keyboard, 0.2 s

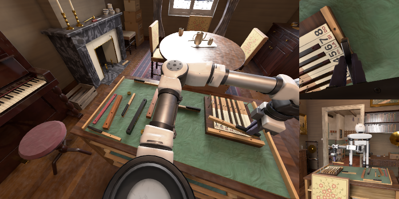R 431 431 218, 1 100 0, -50 0 -86, 11. Base. Head -1 47. Camera 572, 0 74 68, 100 0 0

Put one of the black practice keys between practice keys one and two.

> a9 r6 w26 e15 x11
